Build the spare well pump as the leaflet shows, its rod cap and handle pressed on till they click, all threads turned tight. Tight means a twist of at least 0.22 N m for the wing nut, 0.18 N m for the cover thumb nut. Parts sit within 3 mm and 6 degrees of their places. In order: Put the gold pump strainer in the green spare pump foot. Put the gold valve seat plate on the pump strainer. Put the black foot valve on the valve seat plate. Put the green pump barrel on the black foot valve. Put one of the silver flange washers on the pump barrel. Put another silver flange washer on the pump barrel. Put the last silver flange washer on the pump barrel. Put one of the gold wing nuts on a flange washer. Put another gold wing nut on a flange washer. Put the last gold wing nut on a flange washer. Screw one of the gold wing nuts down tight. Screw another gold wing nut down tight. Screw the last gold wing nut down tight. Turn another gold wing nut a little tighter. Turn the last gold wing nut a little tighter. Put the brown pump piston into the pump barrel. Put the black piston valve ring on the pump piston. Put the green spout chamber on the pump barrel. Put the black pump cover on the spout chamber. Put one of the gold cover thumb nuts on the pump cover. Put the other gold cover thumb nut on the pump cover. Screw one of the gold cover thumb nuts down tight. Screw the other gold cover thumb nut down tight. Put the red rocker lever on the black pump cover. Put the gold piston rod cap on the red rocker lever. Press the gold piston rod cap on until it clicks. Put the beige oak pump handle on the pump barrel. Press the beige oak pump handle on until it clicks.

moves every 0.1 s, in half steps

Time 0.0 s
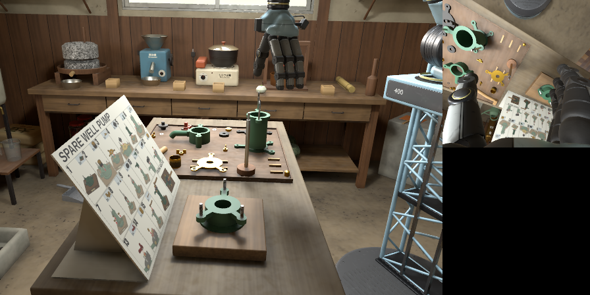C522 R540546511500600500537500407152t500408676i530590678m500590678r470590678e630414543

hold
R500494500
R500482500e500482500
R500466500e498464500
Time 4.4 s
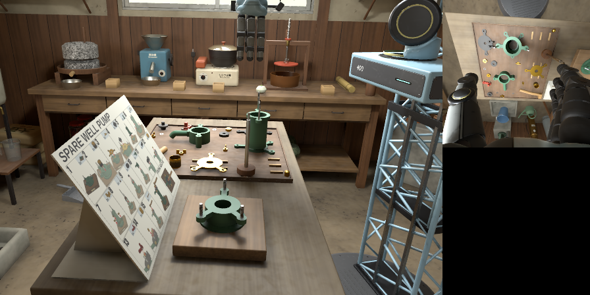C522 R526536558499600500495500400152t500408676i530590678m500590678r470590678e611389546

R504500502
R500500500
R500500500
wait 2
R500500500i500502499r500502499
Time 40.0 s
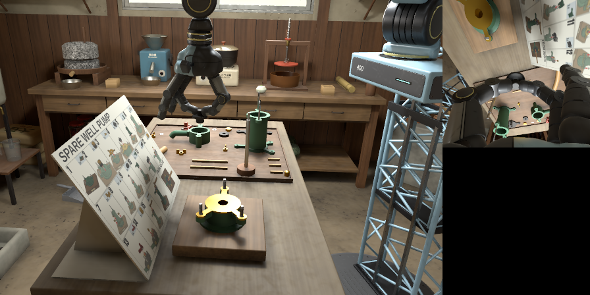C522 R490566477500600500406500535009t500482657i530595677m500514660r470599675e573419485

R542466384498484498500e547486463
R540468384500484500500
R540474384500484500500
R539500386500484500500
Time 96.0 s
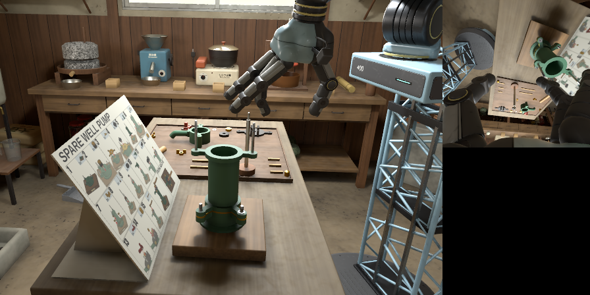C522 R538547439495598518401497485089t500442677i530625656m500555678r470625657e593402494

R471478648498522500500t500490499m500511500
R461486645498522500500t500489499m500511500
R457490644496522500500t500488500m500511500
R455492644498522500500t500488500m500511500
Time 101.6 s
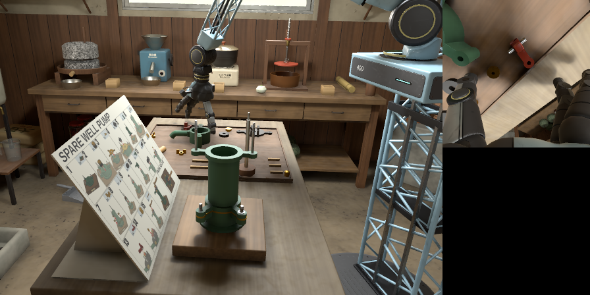C522 R481616617494600508439490579152t500407676i530625656m500590678r470625657e540453575

R500502500
hold
hold
hold
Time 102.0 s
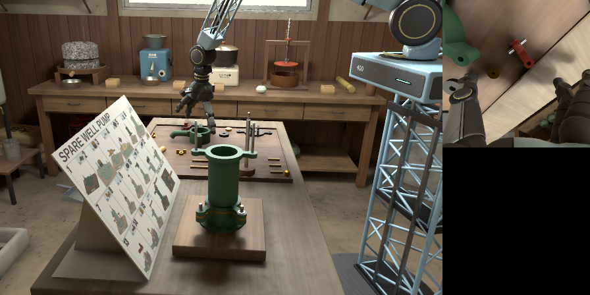C522 R481616617494600508439490579152t500407676i530625656m500590678r470625657e540453575

hold
Rt500502501
R500500500t500503501m500498500
R500490500t500506500m500495500
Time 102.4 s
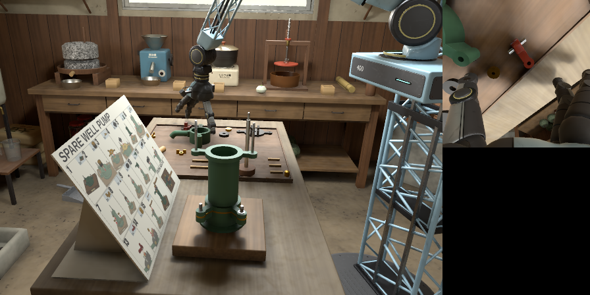C522 R481616617494600508439490579152t500408676i530625656m500589679r470625657e540453575

R502480500t500509500m500492500
R502478500t500510499m500491499
R502482498t500510499m500490499
R505488494500502500500t500509499m500490499
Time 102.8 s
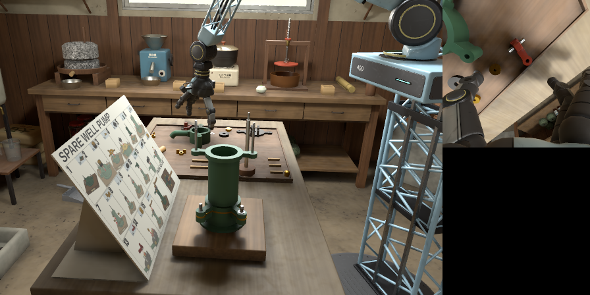C522 R482612617494599508440490579132t500421676i530625656m500576678r470625657e541450574

R507492493t500507500m500490500
R507492491498504500500t500506500m500490500
R507492489498508498500t500506500m500490500
R510494487498510498500t500507499m500489500
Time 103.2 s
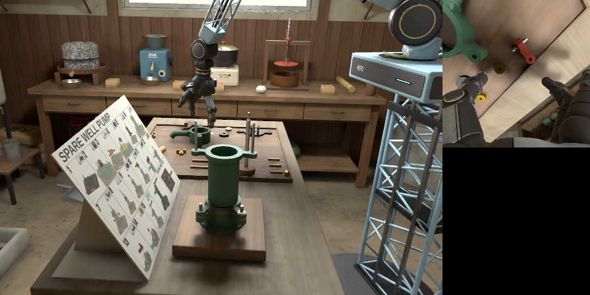C522 R483610615495600508443491582112t500428676i530625656m500563678r470625657e542448572

R512496483498510498500t500508499m500489500
R514496483498512498500t500508500m500489501e503492494
R512498483496514498500t500508500m500489500e502492496
R512498483496516498500t500509500m500488495
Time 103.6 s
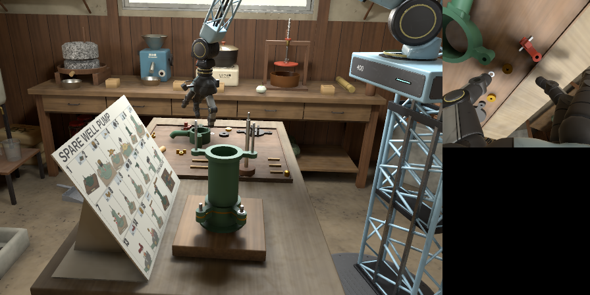C522 R486609611497600506452493587089t500437676i530625656m500550678r470625657e542446570

R514498482496516498500t500509500m500488490
R516500480496518498500t500509500m500489486
R516500482496518500500t500509500m500491487
R514500482496518500500t500509498m500491492
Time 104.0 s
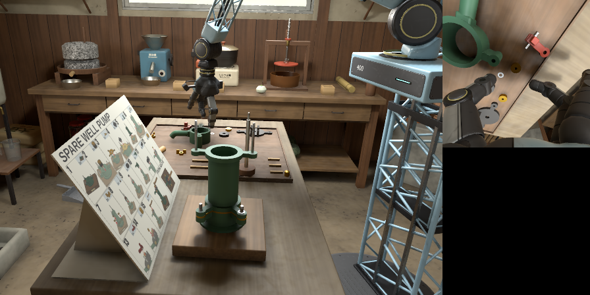C522 R489609607498600504462496592066t500446676i530625656m500535663r470625657e542445568

R514500482496516498500t500510492m500491496
R514502482496514498500t500511487m500494499
R514502483496514500500t500511485m500495500
R514504485498512500500t500510489m500496500
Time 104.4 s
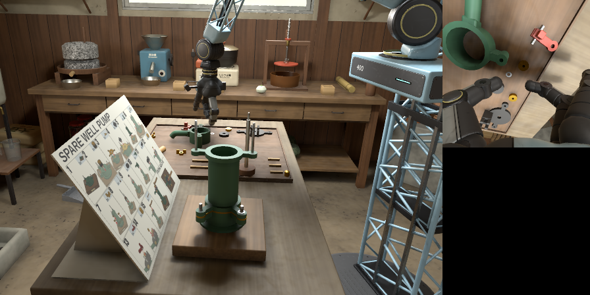C522 R493610603499600501475499597040t500463661i530625656m500526660r470625657e543443566

R512506485498508498500t500509494
R510508485498506498500t500507498m500498500
R507508489498504500500t500506500
R507510491t500505501
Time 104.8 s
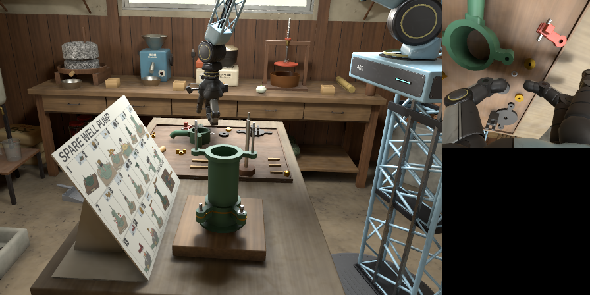C522 R495612600500600500479500598030t500471657i530625656m500524660r470625657e542444566

R507510493t500503500i500499501m500498499
R505512494t500505499i500495505m500493497r500497503
R502510498t500502500i500500501m500500501r500499500
R500506500t500502499i500499501m500497499r500499500
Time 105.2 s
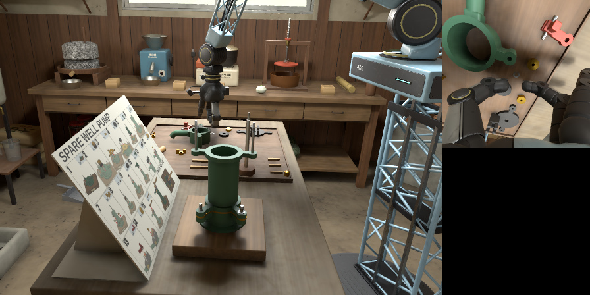C522 R495614600500600500478500598023t500475657i530624658m500521659r470622659e542445566

R500502500t500500501i500502498m500503502r500502498
Rm500503501
Rm500503501
R500500500i500503497
hold
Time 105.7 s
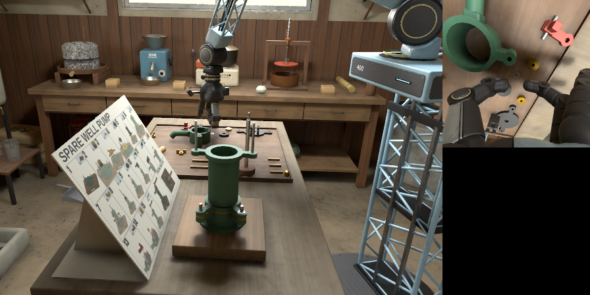C522 R495614599500600500478500598025t500475658i530622659m500523660r470625657e541445566

hold
R500516502
R500532502
R500534502
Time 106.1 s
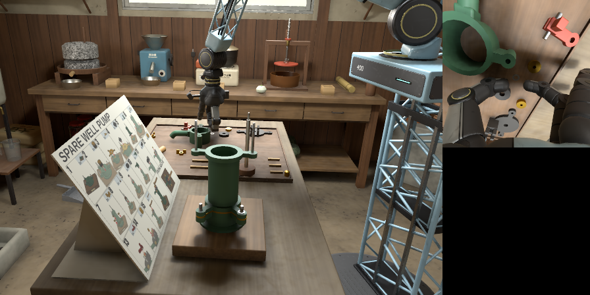C522 R495619600500600500478500598026t500474658i530622659m500523660r470625657e540448567

R498526502
R500520500
R502518500
hold
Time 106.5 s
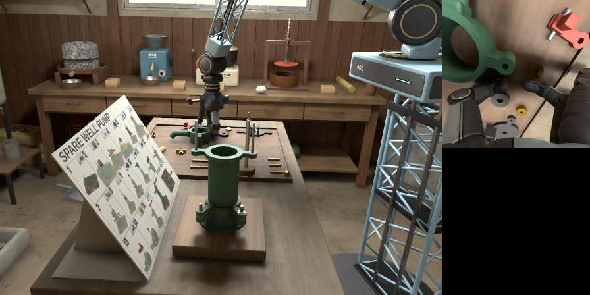C522 R495623600500600500478500598025t500475658i530622659m500523660r470625657e538452568

R500502500
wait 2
Rt500504500i500503498m500497500
Rt500505500m500495500
Rt500505500
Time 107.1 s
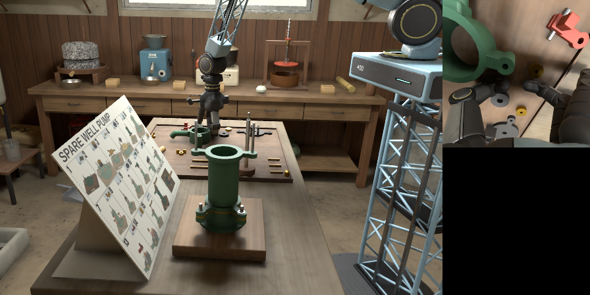C522 R495623600500600500478500598021t500477658i530623658m500521660r470625657e538452569

Rm500496500
Rt500503500m500496500
Rm500496500
Rt500503500m500496500
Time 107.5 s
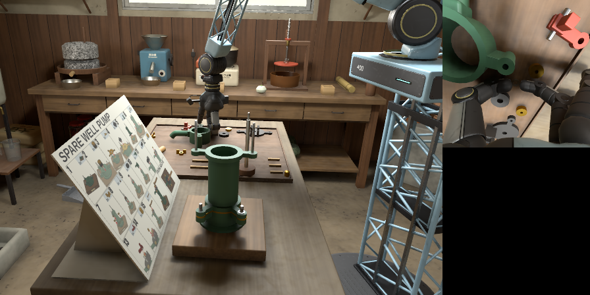C522 R495623600500600500478500598012t500481658i530625657m500516659r470625657e538452568

Rt500504500m500496500
Rm500496500
Rt500499500m500500501
Rt500501499i500497503m500497498r500497503
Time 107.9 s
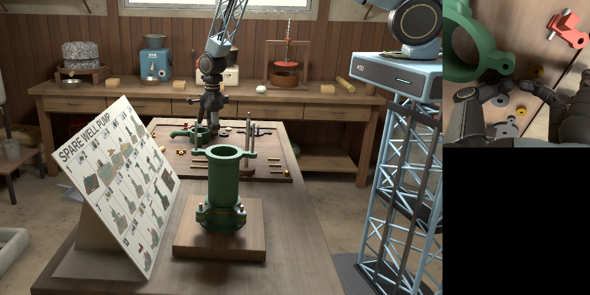C522 R495623600500600500478500598008t500482658i530625657m500513660r470625657e538452568

Ri500493506m500496498r500493506
R500498500t500503499i500493506m500496498r500493506
R500492500i500492506r500492506
R500486500i500492506r500492506
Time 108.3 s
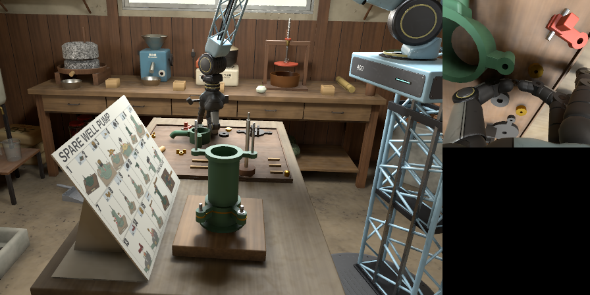C522 R495622600500600500478500598008t500482658i530618662m500513659r470618662e539451568

R502482500i500492506m500495498r500492506
R502482500i500492505r500492505
R500482500i500493505r500493505
R498482500i500494503r500494503
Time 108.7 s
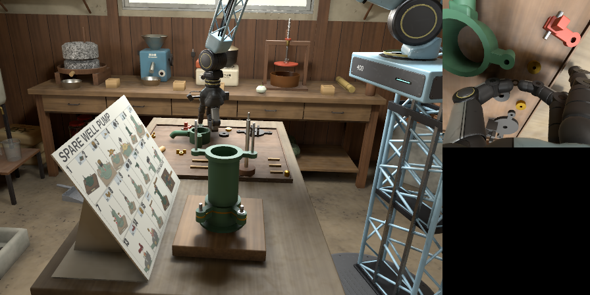C522 R495618600500600500478500598007t500482658i530607670m500513660r470608670e540448567

R498480500i500495503r500495503
R500484500
Ri500497502r500496502
hold
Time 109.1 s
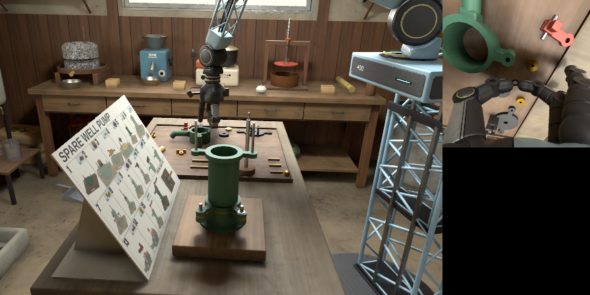C522 R495615600500600500478500598007t500482658i530602673m500513660r470602673e541446567

hold
R500470496
R499438490500498498500
R500414468500494498500
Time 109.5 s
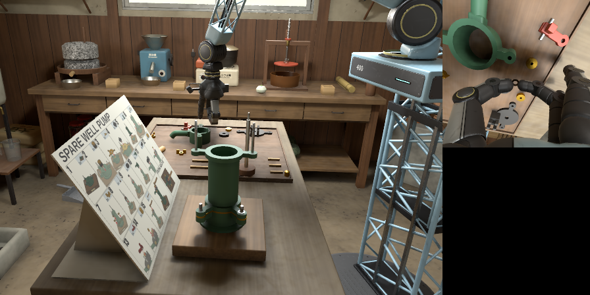C522 R495609599500600500478500598007t500482658i530601674m500513660r470600674e543441564

R499412441500492498500
R496420415502492496500i500501499
R494432397502490496500
R493446382500488496500
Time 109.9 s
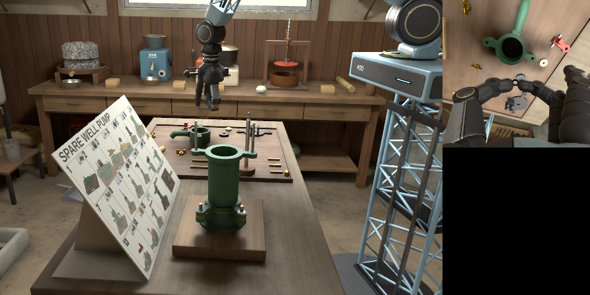C522 R494592582501600501472499596007t500482658i530601673m500513660r470600674e550428548

R496456381500488496500i500499500
R496462381500488496500
R494462378500488496500
R496462377501488494500
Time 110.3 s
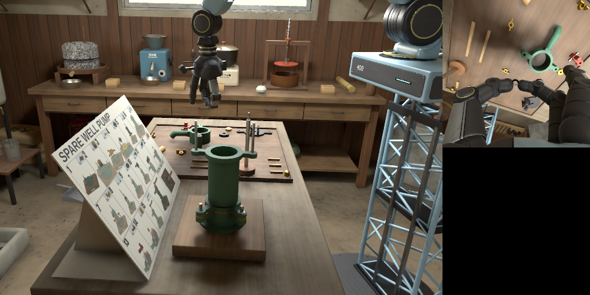C522 R493582556504600502463500593007t500482658i530600674m500513660r470600674e555421531

R496462379501488494500
R494462378500486496500e527484441
R494462378500486496500e527486445
R496462379502486496500e525488442
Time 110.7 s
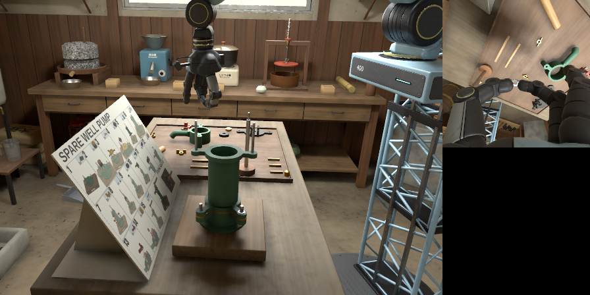C522 R492574529507600503454500589007t500482658i530600674m500513660r470600674e561417516

R494462378502486496500e525492442
R494462378500486496500
R496462379500486496500
R496462381502486496500
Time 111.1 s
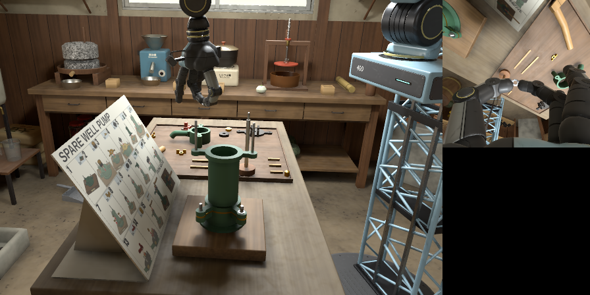C522 R491566503508599506445500583007t500482658i530600674m500513660r470600674e566416504

R496462379502486496500
R494462378502484496500
R494464378500484496500
R496464379500486496500
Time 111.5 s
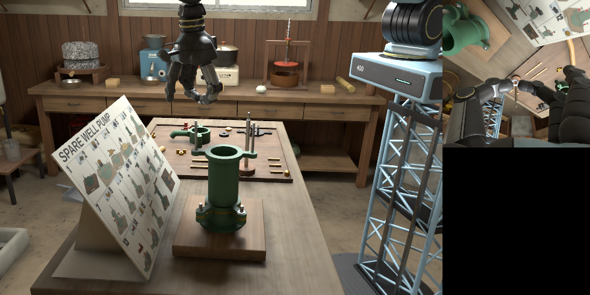C522 R489558479510599509436499577007t500482658i530600674m500513660r470600674e570417493

R496462379502486496500
R496462379502486496500
R496464379502488498500
R494468378502488498500
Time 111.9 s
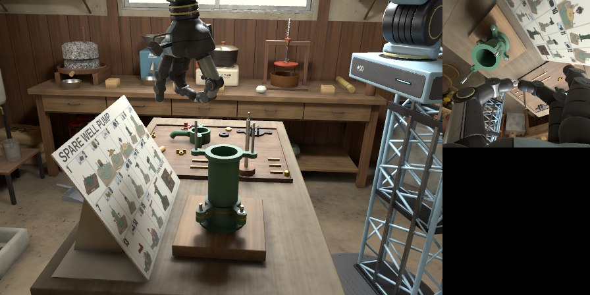C522 R488549449511599512428500569007t500482658i530600674m500513660r470600674e571422482

R496478379502486496500
R495508383502486496500
R496546397500488498500
R498586429500490498500
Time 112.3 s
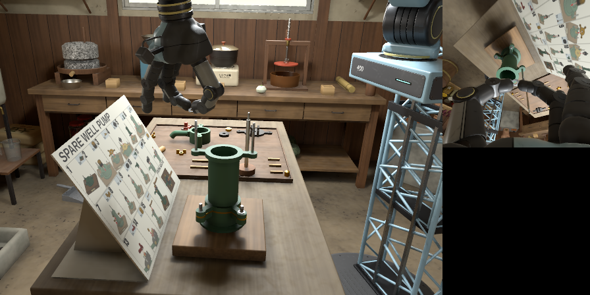C522 R487550424512598516422500562007t500482658i530600674m500513660r470600674e567434469

R498614464500490498500
R499628490500490500500
R502628502502490500500
R507624511502492500500
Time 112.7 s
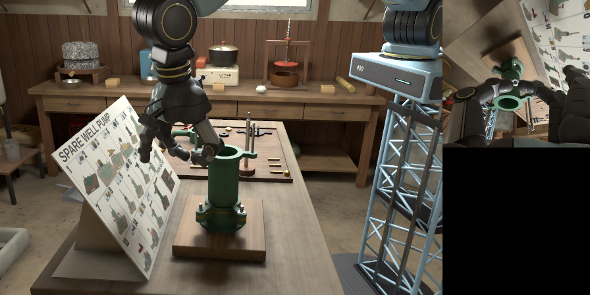C522 R487576419513597519417500556007t500482658i530600674m500513660r470600674e561450461

R512616516500494500500
R516590522
R518560522498498502500
R514532516
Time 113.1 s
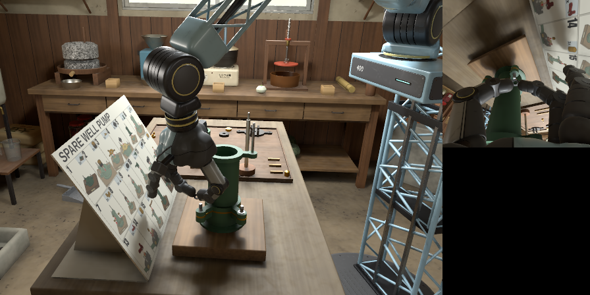C522 R490596422512597519415500553007t500482658i530600674m500513660r470600674e558457459

R509514507
R502504502500500500500
R500502502
hold
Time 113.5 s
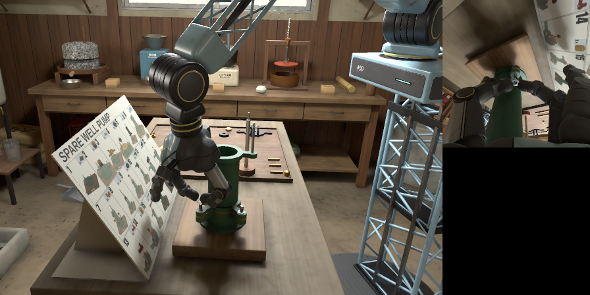C522 R491598423512597519415500553007t500482658i530600674m500513660r470600674e558457459

hold
hold
R500502498
R498506496
R500508498
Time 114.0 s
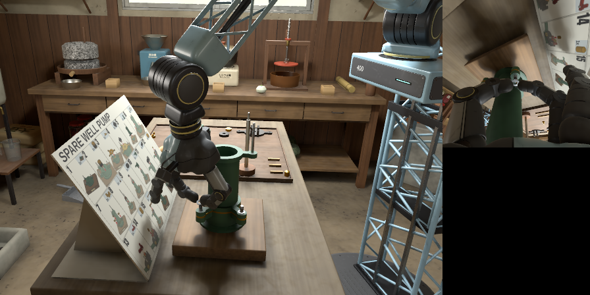C522 R491599423512597519415500553007t500482658i530600674m500513660r470600674e558458458

R502506502
R502504504
R502504504
R500506502
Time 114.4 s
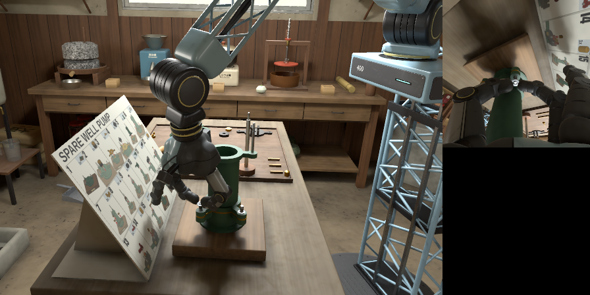C522 R491600424512597519415500553007t500482658i530600674m500513660r470600674e557459458

R500506500
R500508500
R500508500
R500508500
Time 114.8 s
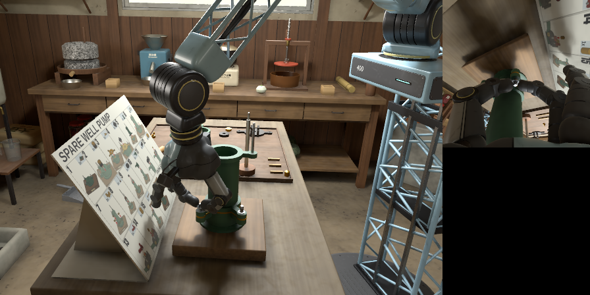C522 R491602423512597519415500553007t500482658i530600674m500513660r470600674e557460458

R500506500
R500504500
hold
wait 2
Rt500502499m500498499
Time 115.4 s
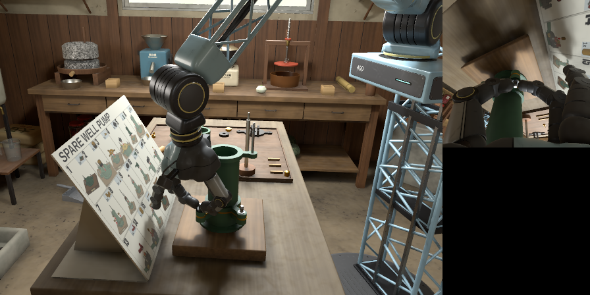C522 R491603423512597519415500553007t500482658i530600674m500513660r470600674e557461458

Rt500499500m500499500
Rm500501500
hold
Rt500498500i500506497m500504500r500506497
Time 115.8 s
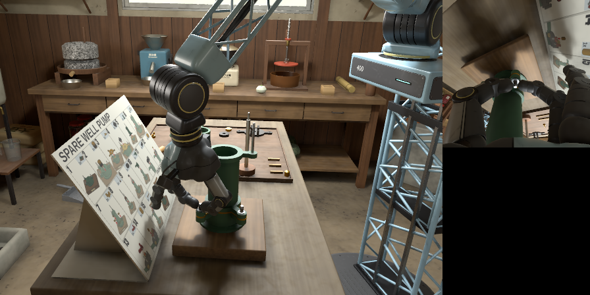C522 R491603423512597519415500553008t500482658i530600674m500513660r470600674e557461458

Rt500495500i500514492m500507500r500515491
Rt500496500i500518488r500516490
Ri500515489r500514490
Ri500511492r500510492
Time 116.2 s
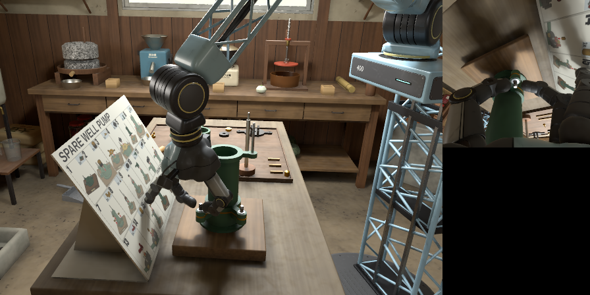C522 R491603423512597519415500553019t500478658i530617663m500520660r470617664e557461458

Ri500507495r500507494
Rr500505496
Ri500503497
hold
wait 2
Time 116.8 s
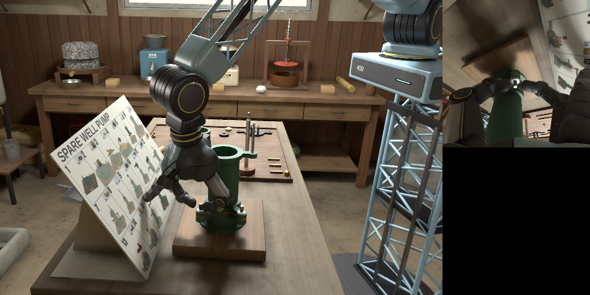C522 R491603423512597519415500553020t500477658i530623659m500520660r470624657e557461458

R500468500t500502500i500502498m500499500
R498434496t500503499m500497499
R499404494t500501500m500499500
R499390494t500502499i500502498m500496499
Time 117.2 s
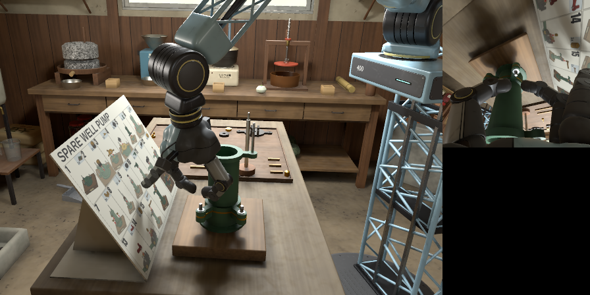C522 R491590423512598519415500553016t500479658i530622660m500519659r470624657e560453460

R497378492t500505498i500499501m500492497r500496503
R499374494t500501500i500505496m500501500r500500499
R499372494t500499501i500505496m500503502
R497372492502502498500
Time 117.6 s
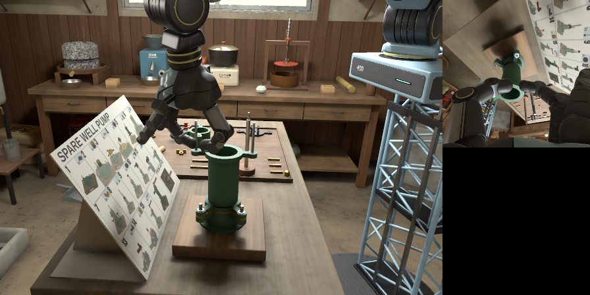C522 R491563421511598518415500553013t500481657i530623658m500517659r470623658e566439464

R496372496502512498500i500501499m500502501r500502499
R499378508502524500500
R505406547502532500500
R508444584502538498500
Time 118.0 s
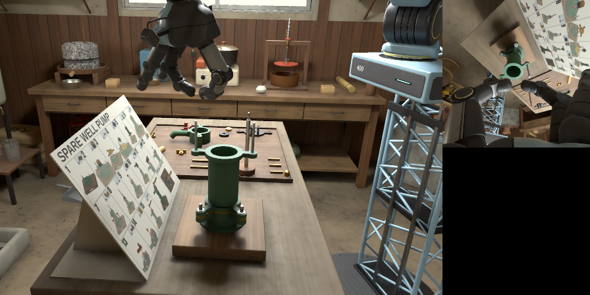C522 R491538424514598517424499565016t500480658i530625657m500519660r470625656e572429470

R510496608500542498500
R511538614500546498500
R513562612502550498500
R511566610502552500500
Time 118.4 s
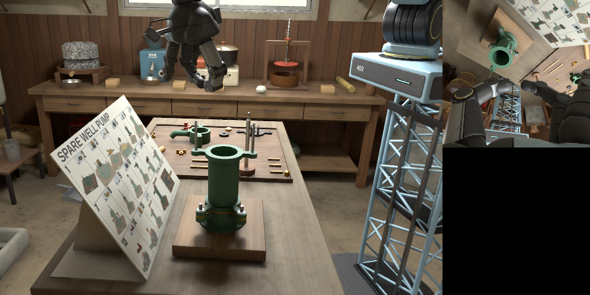C522 R494543448520597512452499587016t500480658i530625657m500519660r470625657e573421480

R511566610502552500500
R511564612502554500500
R513566612502554500500
R513566612502556500500
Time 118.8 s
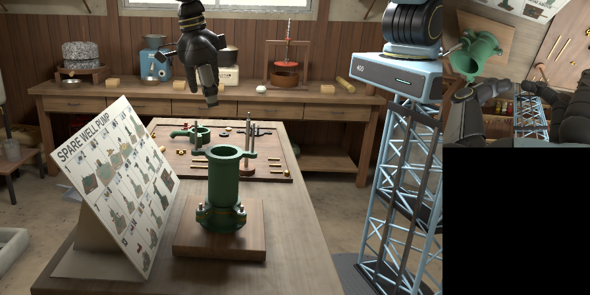C522 R497558472523597504491498600016t500480658i530625657m500519660r470625657e570420487

R513564610502556500500
R513564610502556500500
R513564610502556498500
R513566610502556498500e459516546
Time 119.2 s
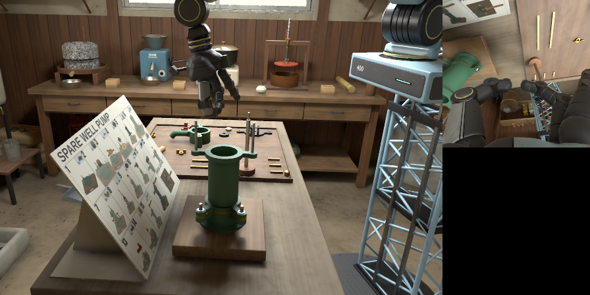C522 R500572496524597494534497594016t500480658i530625657m500519660r470625657e563422494

R513566612502554500500
R513564612502552500500
R513566610502550500500
R514566608502548500500
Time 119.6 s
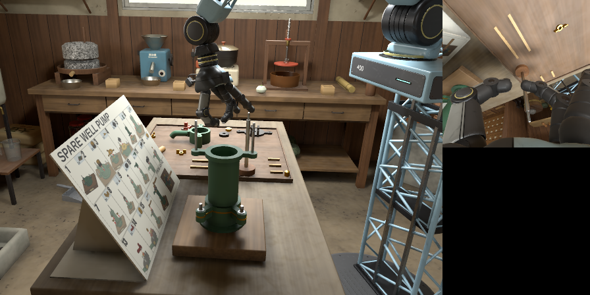C522 R503587520520597486568496573016t500480658i530625657m500519660r470625657e553427506

R515566610502544500500
R514566608500542500500
R514566602500538500500
R513566594500532500500
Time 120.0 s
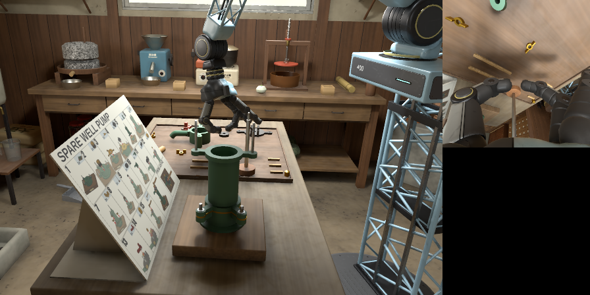C522 R506602543516597481588495548016t500480658i530625657m500519660r470625657e543436521

R510560570502520500500
R505550545502510500500
R502530520
R501514508
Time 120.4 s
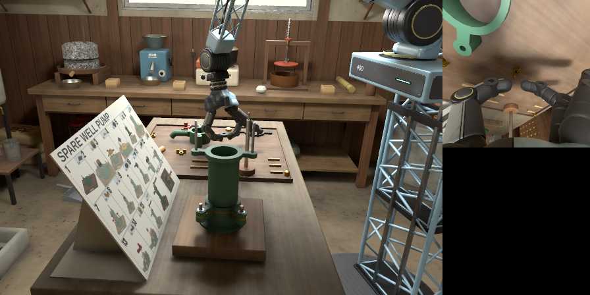C522 R507613554514597479592495538016t500480658i530625657m500519660r470625657e537444530

hold
hold
hold
R502518502
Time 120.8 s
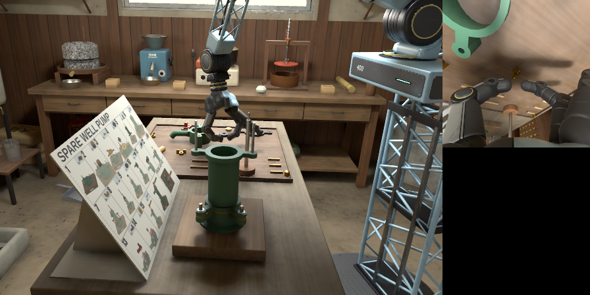C522 R508613555514597480592495538016t500480658i530625657m500519660r470625657e537445530

R504536504500498500500
R504540502500496500500
R502530500
R502516500500500500500
